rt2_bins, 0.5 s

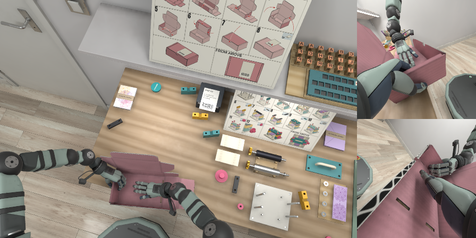R 411 -37 760, -1 11 -99, -18 98 11, 25, tips 47 87 63, 23 121 81, 3 129 85, -15 122 82. L 371 117 802, -47 -24 -85, -27 95 -12, 14, tips 15 -24 104, 17 -48 103, 3 -51 103, -10 -52 102. Base. Camera 363 -197 1980, 33 14 -94, 35 -94 -1

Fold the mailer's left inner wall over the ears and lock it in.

0 128 128 128 128 128 128 223 128 128 128 128 129 129 128 129 128 127 129 128 127 130 130 137 131 130 255 130 120 122 128 134 125 128 130 127 128 130 127 128 128 128
